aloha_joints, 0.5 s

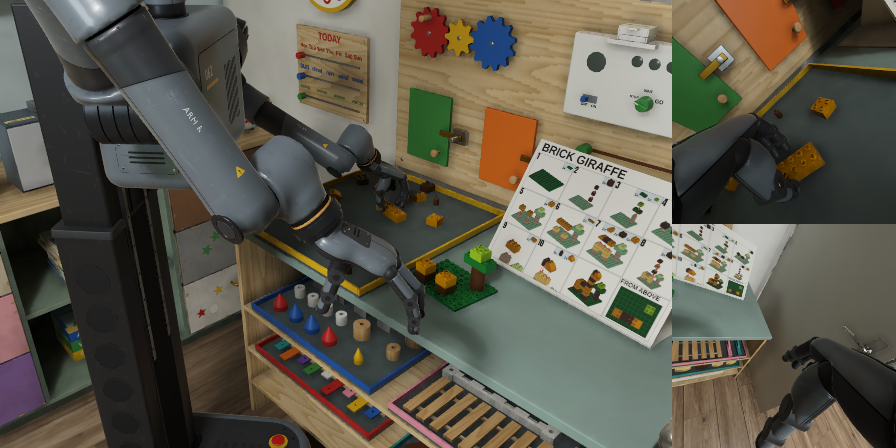R joints 1 147 -42 144 -17 -12 145, 395 -315 986, 0 0 -100, 100 0 0, 96, tips 17 -13 122, 29 106 123, 6 107 125, -18 107 121. L joints -26 57 -13 103 6 -44 76, 401 511 737, 1 0 -100, -79 -62 -1, 41, tips 17 -18 124, 26 -75 125, 6 -75 124, -13 -40 66. Torso joints 680. Base. Camera 438 -987 1464, -11 88 -47, 99 12 -1
[-0.454, 0.987, -0.229, 1.792, 0.103, -0.768, 1.333, 0.43, 0.017, -0.018, 0.124, 0.026, -0.075, 0.125, 0.006, -0.075, 0.124, -0.013, -0.040, 0.066, 0.020, 2.558, -0.733, 2.508, -0.294, -0.204, 2.535, 1.00, 0.017, -0.013, 0.122, 0.029, 0.106, 0.123, 0.006, 0.107, 0.125, -0.018, 0.107, 0.121, 0.680, 0.000, 0.000, 0.000]

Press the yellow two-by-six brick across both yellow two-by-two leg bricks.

[-0.439, 0.966, -0.246, 1.755, 0.084, -0.742, 1.327, 0.26, 0.017, -0.025, 0.124, 0.025, -0.064, 0.125, 0.006, -0.066, 0.124, -0.013, -0.040, 0.066, 0.020, 2.559, -0.733, 2.508, -0.294, -0.204, 2.535, 1.00, 0.017, -0.013, 0.122, 0.029, 0.106, 0.124, 0.006, 0.107, 0.125, -0.018, 0.107, 0.121, 0.680, 0.000, 0.000, 0.000]
